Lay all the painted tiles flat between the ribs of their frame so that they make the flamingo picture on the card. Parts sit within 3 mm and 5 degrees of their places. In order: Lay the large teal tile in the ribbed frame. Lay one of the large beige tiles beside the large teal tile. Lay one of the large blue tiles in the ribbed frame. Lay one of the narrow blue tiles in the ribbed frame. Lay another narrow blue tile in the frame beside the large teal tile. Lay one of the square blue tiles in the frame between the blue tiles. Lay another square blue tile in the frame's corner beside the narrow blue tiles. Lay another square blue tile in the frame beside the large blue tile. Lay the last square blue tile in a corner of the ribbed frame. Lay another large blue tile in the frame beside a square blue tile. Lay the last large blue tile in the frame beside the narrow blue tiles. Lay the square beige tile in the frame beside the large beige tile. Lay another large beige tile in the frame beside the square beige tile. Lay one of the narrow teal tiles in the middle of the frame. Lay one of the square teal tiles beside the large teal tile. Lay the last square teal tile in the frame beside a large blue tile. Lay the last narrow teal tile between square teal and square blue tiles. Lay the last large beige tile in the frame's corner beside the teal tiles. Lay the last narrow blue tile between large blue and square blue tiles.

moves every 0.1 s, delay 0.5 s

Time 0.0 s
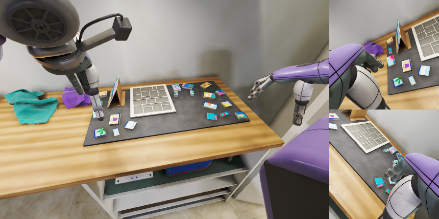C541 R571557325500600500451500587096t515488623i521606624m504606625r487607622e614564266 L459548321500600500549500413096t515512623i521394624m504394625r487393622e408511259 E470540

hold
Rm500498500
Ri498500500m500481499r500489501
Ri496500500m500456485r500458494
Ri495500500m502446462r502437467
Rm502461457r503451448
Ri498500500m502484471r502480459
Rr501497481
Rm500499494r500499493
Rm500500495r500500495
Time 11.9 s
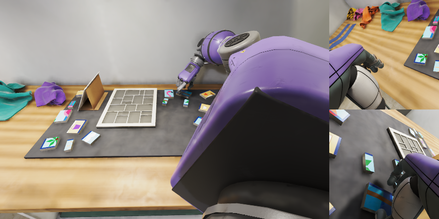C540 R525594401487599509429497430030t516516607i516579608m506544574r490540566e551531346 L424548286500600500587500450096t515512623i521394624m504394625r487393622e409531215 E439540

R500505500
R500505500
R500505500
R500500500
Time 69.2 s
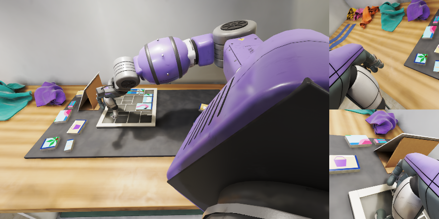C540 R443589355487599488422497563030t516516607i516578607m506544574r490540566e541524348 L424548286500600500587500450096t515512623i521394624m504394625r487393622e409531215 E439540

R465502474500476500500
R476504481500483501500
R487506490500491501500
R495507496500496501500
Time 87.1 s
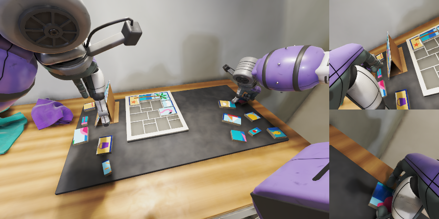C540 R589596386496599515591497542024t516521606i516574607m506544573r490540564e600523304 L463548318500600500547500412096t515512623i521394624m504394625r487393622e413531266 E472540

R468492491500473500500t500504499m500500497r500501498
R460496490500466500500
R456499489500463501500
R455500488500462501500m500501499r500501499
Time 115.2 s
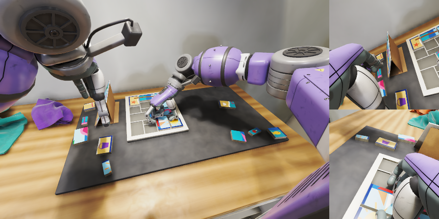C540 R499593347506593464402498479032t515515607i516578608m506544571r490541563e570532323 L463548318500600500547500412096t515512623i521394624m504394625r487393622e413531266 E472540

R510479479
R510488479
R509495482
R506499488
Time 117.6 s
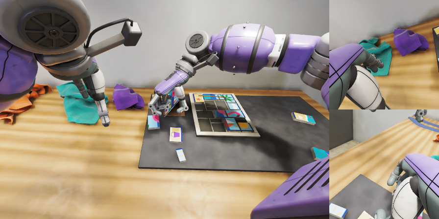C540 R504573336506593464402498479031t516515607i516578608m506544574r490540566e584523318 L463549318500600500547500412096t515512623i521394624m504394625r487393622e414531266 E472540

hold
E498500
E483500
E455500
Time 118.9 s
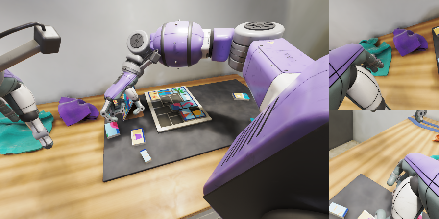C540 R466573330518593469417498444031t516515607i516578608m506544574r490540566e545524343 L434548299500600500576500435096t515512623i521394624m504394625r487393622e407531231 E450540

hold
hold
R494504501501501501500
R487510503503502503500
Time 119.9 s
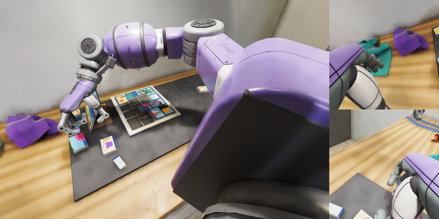C540 R446575323522594474428498431031t516515607i516578608m506544574r490540566e523524349 L424548286500600500587500450096t515512623i521394624m504394625r487393622e409531215 E439540

R494513501502501502500
R498510500
R500506500
hold
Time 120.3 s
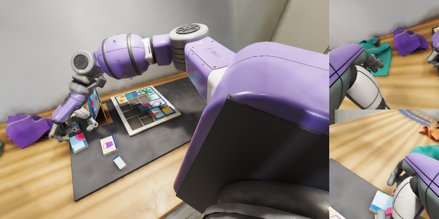C540 R432587326511598483422498437031t516515607i516578608m506544574r490540566e515527348 L424548286500600500587500450096t515512623i521394624m504394625r487393622e409531215 E439540

hold
hold
R500502501
R500504501
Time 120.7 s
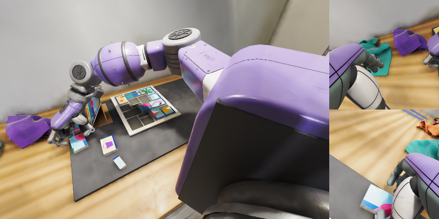C540 R428593327508599486421498438031t516515607i516578608m506544574r490540566e512529347 L424548286500600500587500450096t515512623i521394624m504394625r487393622e409531215 E439540

R500505500
R500505500
R500504500
hold
hold
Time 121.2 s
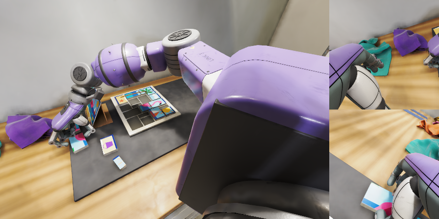C540 R428594327508599486421497438031t516515607i516578608m506544574r490540566e512529347 L424548286500600500587500450096t515512623i521394624m504394625r487393622e409531215 E439540

hold
Rt501505499i501495500
Rt501511499i501489500
Rt500502499i500498499m500500499
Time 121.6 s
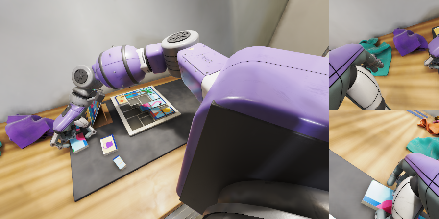C540 R428596327508599486421497438031t516515607i516578608m506544574r490540566e512530347 L424548286500600500587500450096t515512623i521394624m504394625r487393622e409531215 E439540

Rt500503499i501497498m500500497r500501498
Rr500500497
Rt500504499m500500497r500500497
R500498500i500497499m500500497r500500497
R500495500m500500497r500500497
R500488501500501500500m500500497r500500497
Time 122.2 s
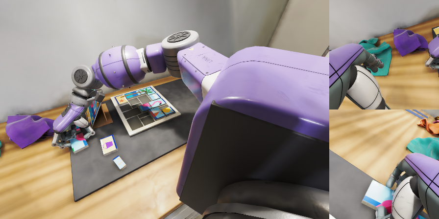C540 R428596327508599486421497438024t517520607i516573608m506544574r490540566e512530347 L424548286500600500587500450096t515512623i521394624m504394625r487393622e409531215 E439540

R501479502500503500500m500500497r500501497
R504469505500508500500
R508460509500514500500m500500497
R512454514500522500500r500501499
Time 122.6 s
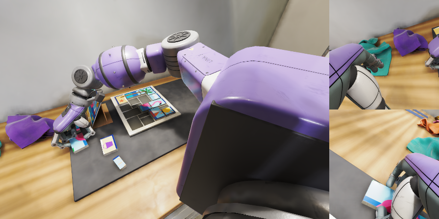C540 R428596327508599486421497438024t517520606i517574607m506544570r490540562e512530347 L424548286500600500587500450096t515512623i521394624m504394625r487393622e409531215 E439540

R516453519499530500500
R519458522499535500500e544487500
R520468523499538499500
R520481524499539499500
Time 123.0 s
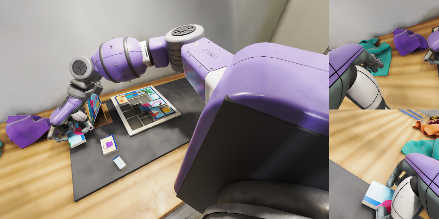C540 R429588328507599486418498443024t517520606i516574607m506544566r490541558e515526348 L424548286500600500587500450096t515512623i521394624m504394625r487393622e409531215 E439540

R520490525499540500500
R521496524500540500500
R521499525500541500500
R521500525500541500500
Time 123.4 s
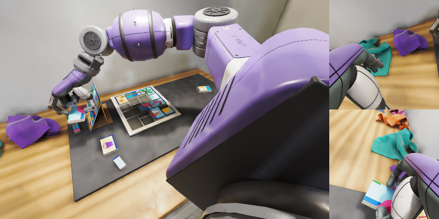C540 R435568336500599484402497481024t517520606i516574607m506544564r490542557e532518348 L424548286500600500587500450096t515512623i521394624m504394625r487393622e409531215 E439540

R521501526499541500500
R520503525499539499500e501502500
R520507525500540499500e495503502
R520512524500540499500e490498502
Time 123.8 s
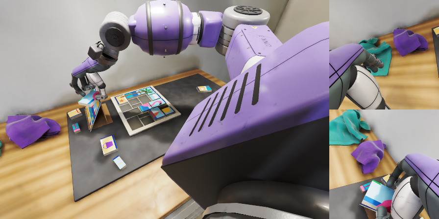C540 R444563346491599485408497538024t517520606i516574607m506544564r490542557e546517347 L424548286500600500587500450096t515512623i521394624m504394625r487393622e409531215 E439540

R521517525500540499500e486495502
R521521525500540499500e484497503
R521523525500540499500
R521525525501540499500
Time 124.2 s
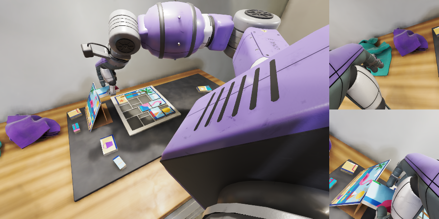C540 R453563357483598492445498584024t517520606i516574607m506544564r490542557e550519346 L424548286500600500587500450096t515512623i521394624m504394625r487393622e409531215 E439540

R520525524501540499500
R520524524501539500500
R520524524500539500500
R518521521500534500500
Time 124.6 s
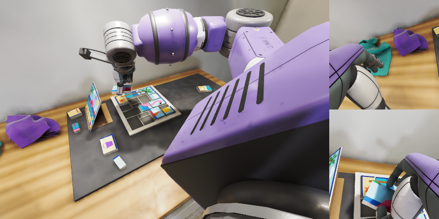C540 R461569368481598502501498600024t517520606i516574607m506544564r490542557e546518347 L424548286500600500587500450096t515512623i521394624m504394625r487393622e409531215 E439540

R514517517501527500500
R509513511501518500500
R504509505500509500500
R502506502500504500500
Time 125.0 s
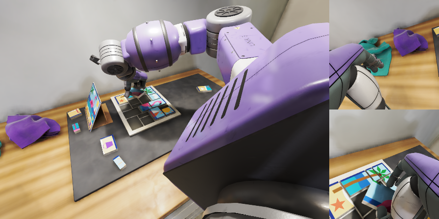C540 R472581381487598514563498578024t517520606i516574607m506544564r490542557e534518348 L424548286500600500587500450096t515512623i521394624m504394625r487393622e409531215 E439540

R501504501
R500503500
R500502500
hold
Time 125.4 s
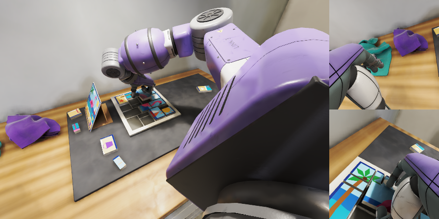C540 R477588387492598518585498553024t517520606i516574607m506544564r490542557e529519349 L424548286500600500587500450096t515512623i521394624m504394625r487393622e409531215 E439540

R500500500
hold
hold
R500502500
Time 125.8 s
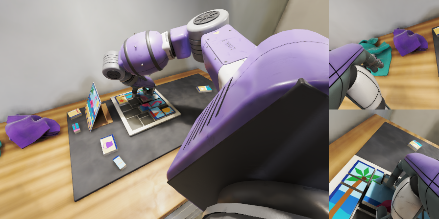C540 R477590387492598518587498550024t517520606i516574607m506544564r490542557e527520349 L424548286500600500587500450096t515512623i521394624m504394625r487393622e409531215 E439540

R499504501
R499505501
R500505500
R500504500
R500503500
hold
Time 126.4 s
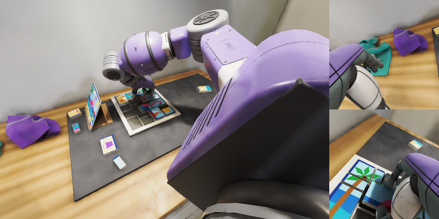C540 R477591387492598518587498550024t517520606i516574607m506544564r490542557e527520349 L424548286500600500587500450096t515512623i521394624m504394625r487393622e409531215 E439540

R500501500
hold
hold
hold
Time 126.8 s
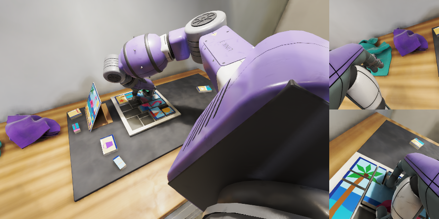C540 R477593388492598518587498550024t517520606i516574607m506544564r490542557e526521349 L424548286500600500587500450096t515512623i521394624m504394625r487393622e409531215 E439540

Rt500502500i500498500
Rt500501500i500499500
Rt500499500i500501500
Rt499498500i500502500
Rt499496500i499504500m500500502r500500501
Rt500496501m500499505r500499505
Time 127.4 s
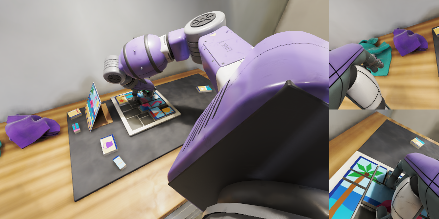C540 R477593388492598518587498550024t517520606i516574607m506544564r490542557e526521349 L424548286500600500587500450096t515512623i521394624m504394625r487393622e409531215 E439540

Rm500500506r500498506
Rt500499500i500501500m500500506r500499505
Rm500500505r500499504
hold
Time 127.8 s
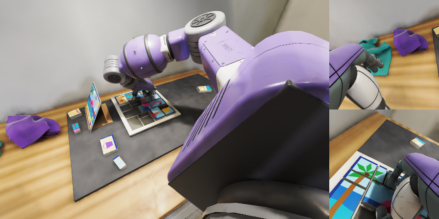C540 R477593388492598518587498550025t516519607i516575608m506544564r490542557e526521349 L424548286500600500587500450096t515512623i521394624m504394625r487393622e409531215 E439540

R500499500
R501498500e501503501
R500495499
R498491499500498499500
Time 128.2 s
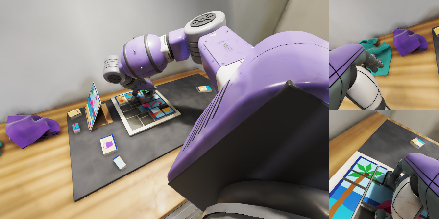C540 R477593388492598518587498550030t516515607i516578608m506544571r490540563e526521349 L424548286500600500587500450096t515512623i521394624m504394625r487393622e409531215 E439540

R491485497499493499500
R482479494499487499500
R472473491498480499500
R463467488498474498500
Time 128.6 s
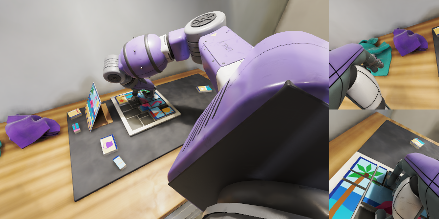C540 R477593388492598518587498550030t516516607i516578608m506543574r490540566e527522349 L424548286500600500587500450096t515512623i521394624m504394625r487393622e409531215 E439540

R456465486498470498500
R453465484498467497500
R453469484498466497500
R452476484498465497500e484490495
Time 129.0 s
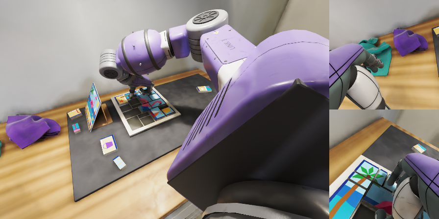C540 R473587386492598516581497558030t516516607i516578608m506543574r490540566e527519349 L424549286500600500587500450096t515512623i521394624m504394625r487393622e409531215 E439540

R450486483499464496500e482494495
R450497483500464496500e481500496
R450509483500464497500
R453521484500466497500
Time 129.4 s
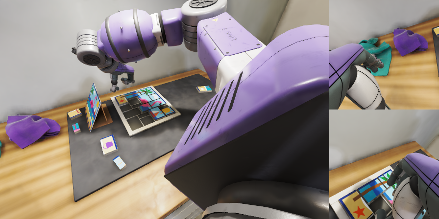C540 R455572380490599509549497587030t516516607i516578608m506543574r490540566e522512347 L424549286500600500587500450096t515512623i521394624m504394625r487393622e409531215 E439540

R457531486501469497500
R461541487501471498500
R468544489501476499500
R475541491501482499500
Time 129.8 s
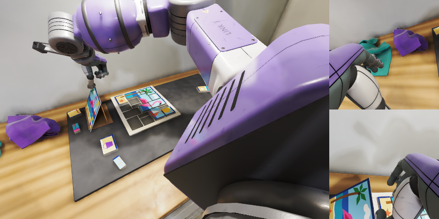C540 R434565373493600503497497600030t516516607i516578608m506543574r490540566e513509345 L424548286500600500587500450096t515512623i521394624m504394625r487393622e409531215 E439540

R484532494501488500500
R492523497500493500500
R497515499
R499511500500499501500
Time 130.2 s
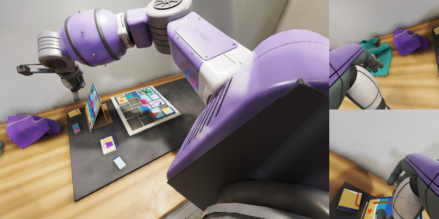C540 R415577366498600501452498588030t516516607i516578608m506543574r490540566e503514343 L424549286500600500587500450096t515512623i521394624m504394625r487393622e409531215 E439540

R500508500
hold
R500501500
hold
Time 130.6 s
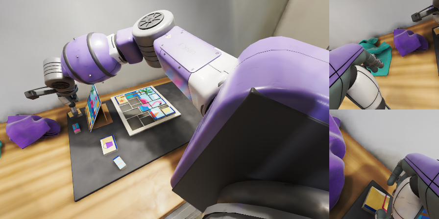C540 R407591364499600502435498576030t516516607i516578608m506543574r490540566e496521341 L424549286500600500587500450096t515512623i521394624m504394625r487393622e409531215 E439540

hold
hold
R500502500
R500504500
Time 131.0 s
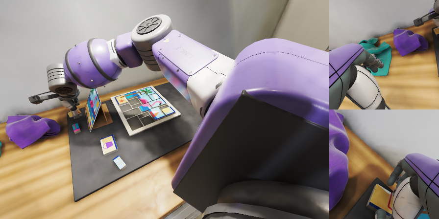C540 R407594364498600502434497575030t516516607i516578608m506543574r490540566e496522341 L424549286500600500587500450096t515512623i521394624m504394625r487393622e409531215 E439540

R500505500
R500505500
hold
R500502500
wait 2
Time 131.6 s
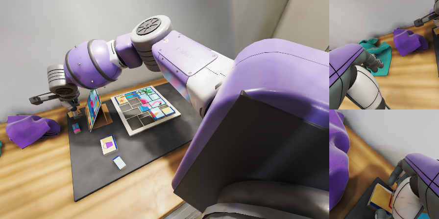C540 R407595364498600502435497576030t516516607i516578608m506543574r490540566e496523341 L424549286500600500587500450096t515512623i521394624m504394625r487393622e409531215 E439540

hold
Rt501505499i501494500
Rt501511499i501489500
Rt500502500i500498500
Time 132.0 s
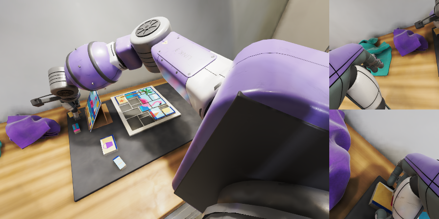C540 R407596364498600502435497576030t516516607i516578608m506543574r490540566e495523341 L424549286500600500587500450096t515512623i521394624m504394625r487393622e409531215 E439540

Rt500503499i500498498m500500497r500500498
R500499500r500500497
R500496500t500504499i500496499m500500497r500500497
R501489500500501500500m500500497r500500497
R503482500500502500500m500500497r500500497
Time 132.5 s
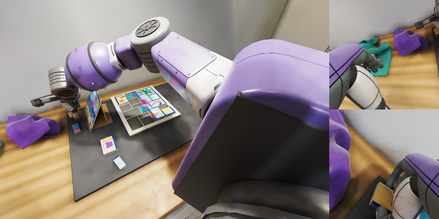C540 R407596364498600502435497576024t516520607i516573608m506543574r490540566e495523341 L424549286500600500587500450096t515512623i521394624m504394625r487393622e408531215 E439540

R507472501500507500500m500500497r500500497
R513463503500513500500i501496499m500500497r500501498e510483502
R521456504500521500500e512481502
R529452505499529500500e513476500
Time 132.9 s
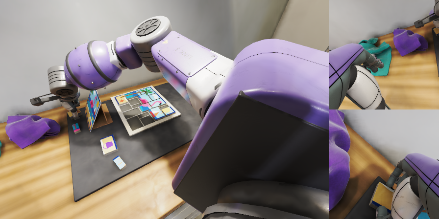C540 R407595364498600502435497576024t516520606i516574607m507543570r490540562e495523341 L424549286500600500587500450096t515512623i521394624m504394625r487393622e409531215 E439540

R534455506499534501500m500501498r500501499e510475498
R537466507500537500500e508483498
R539476508500540500500e505488498
R540487508500540500500
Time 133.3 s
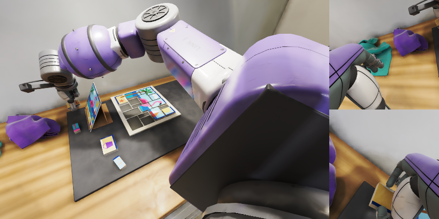C540 R411582364498600502446497584024t516520606i517574608m507543566r490541559e499517342 L424549286500600500587500450096t515512623i521394624m504394625r487393622e409531215 E439540

R540496508500540500500
R540502507500540500500
R540507507501540500500
R540513508501540500500
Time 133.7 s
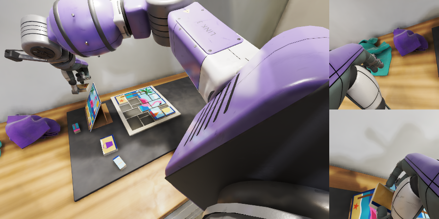C540 R426565367497600503494497600024t516520607i517574608m507544564r490542558e504508342 L424548286500600500587500450096t515512623i521394624m504394625r487393622e409531215 E439540

R534521507501534500500
R527528505500527499500
R519533503500518499500
R510536502500510500500e500518504
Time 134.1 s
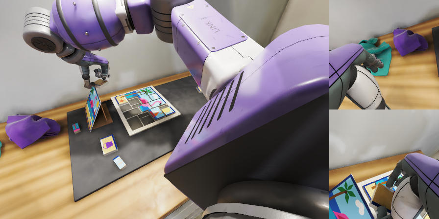C540 R443564370498600504550498586024t516520607i517574608m507544564r490542558e506506342 L424549286500600500587500450096t515512623i521394624m504394625r487393622e409531215 E439540

R504534501500504500500e497518503
R501529500e496516502
R500523500e497512501
R500516500e497507500
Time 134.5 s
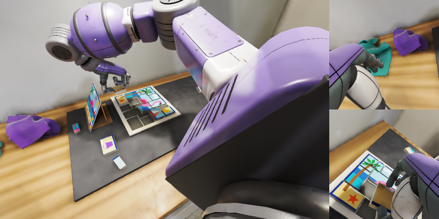C540 R456573372500600505583497555024t516520607i517574608m507544564r490542558e507510343 L424549286500600500587500450096t515512623i521394624m504394625r487393622e409531215 E439540

R500509499
hold
hold
hold
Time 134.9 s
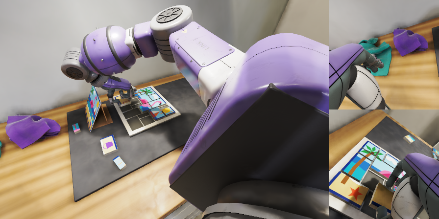C540 R458588373500600506587497550024t516520607i517574608m507544564r490542558e506518345 L423549286500600500587500450096t515512623i521394624m504394625r487393622e409531215 E439540

R500502501500502500500
R500505502500503500500
R499507501500502500500
R500507500
